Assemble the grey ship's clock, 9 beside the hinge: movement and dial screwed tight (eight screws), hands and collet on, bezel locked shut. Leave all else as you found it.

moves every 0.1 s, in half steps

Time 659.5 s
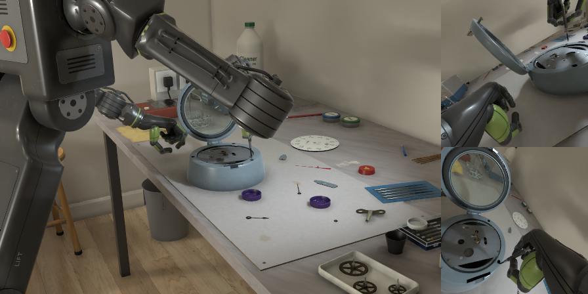C519 R517611572509599506545491589000t518535606i519552608m506544568r490541560l479541554e515565472 L463636620536593492412531464003t517466607i518440607m506457574r490460566l479461559e358565633

R497498501
hold
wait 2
R494502498
R493504500
R493508500
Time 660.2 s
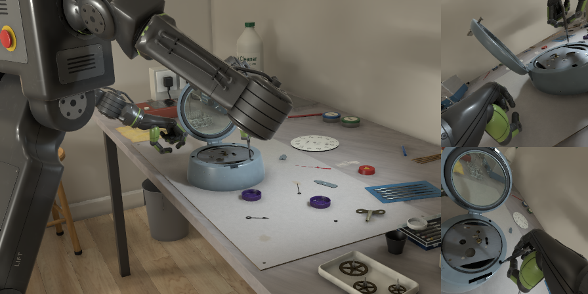C519 R516612573509599506545491589000t518535606i519552608m506544568r490541560l479541554e514565472 L463636620536593492412531464003t517466607i518440607m506457574r490460566l479461559e358565633

R498512499
R501520498501500506500
R504528498502500508500t500502500
R504532498501500506500i500498499
R498532499
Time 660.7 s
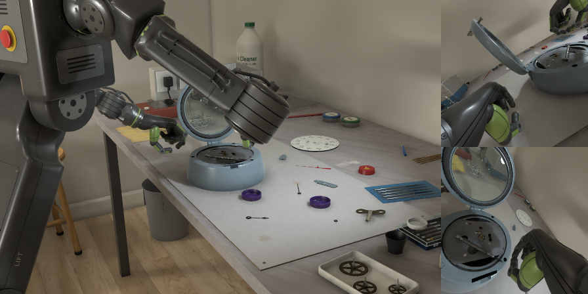C519 R516619573504600506545492589000t518538605i519550607m506544568r490541560l479541554e513567472 L463636620536593492412531464003t517466607i518440607m506457574r490460566l479461559e358565633

R497520498t500502500
Rt500503499i500497498m500500499r500500499l500500499
R498498499t500503499i501497498m500500498r500501498
R498498499t500503499l500500499
Rt500501499i500500499m500501500r499500500
